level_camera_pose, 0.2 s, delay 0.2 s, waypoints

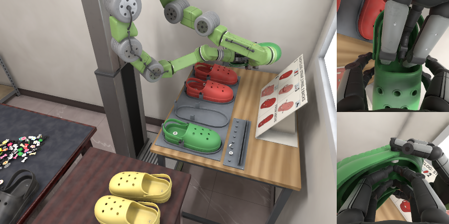R 398 669 1201, 94 24 24, 33 -53 -78, 0, tips 19 -5 147, 18 7 147, -18 6 146, -18 -6 146. L 417 666 1196, 3 50 86, -12 -86 50, 110, tips 19 74 143, 18 -52 151, -18 -43 148, -18 63 144. Base. Camera 898, -2 66 75, 100 3 0
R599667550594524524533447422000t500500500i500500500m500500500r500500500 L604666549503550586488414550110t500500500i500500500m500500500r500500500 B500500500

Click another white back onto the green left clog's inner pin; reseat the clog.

R599670548594525523533447422000t500504498i500493497m500497498r500504498 L604663550504551586489415551094t500445502i501574475m501564470r501421478
